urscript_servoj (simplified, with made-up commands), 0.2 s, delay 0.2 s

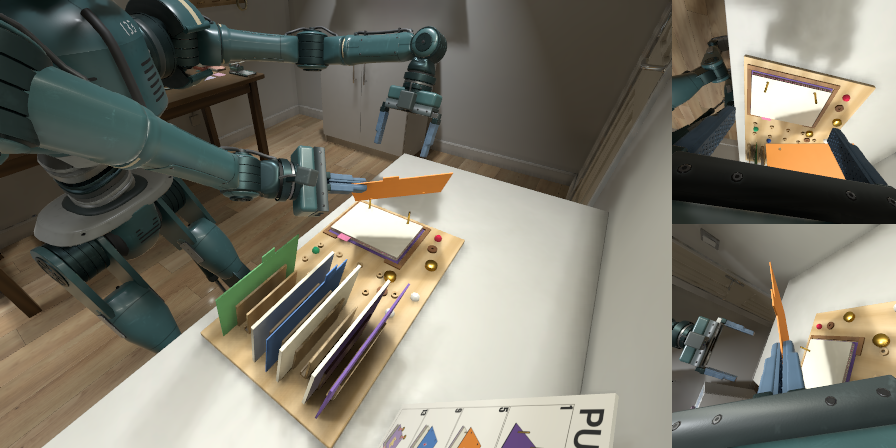R joints 105 9 -132 108 -10 -48 -5, 514 93 208, 71 64 -30, 32 -68 -66, 1. L joints 75 46 -66 62 97 -98 90, 544 317 192, -11 -36 -92, 96 -28 -1, 110. Torso joints 386. Base. Camera 664 -380 522, -30 72 -63, 93 37 -2
right: servoj([1.8348, 0.1649, -2.3037, 1.8822, -0.1787, -0.8403, -0.0957])
right: rq_move(252)
left: servoj([1.3151, 0.8070, -1.1445, 1.0853, 1.6955, -1.7136, 1.5690])
left: rq_move(0)
set_torso([0.386])
set_base([0.000, 0.000, 0.0000])

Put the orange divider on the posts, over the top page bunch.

right: servoj([1.5349, -0.1021, -2.0973, 1.8018, 0.0769, -1.4410, -0.0401])
right: rq_move(254)
left: servoj([1.3127, 0.8067, -1.1450, 1.0854, 1.6949, -1.7105, 1.5683])
set_torso([0.388])
set_base([0.000, 0.000, -0.0001])
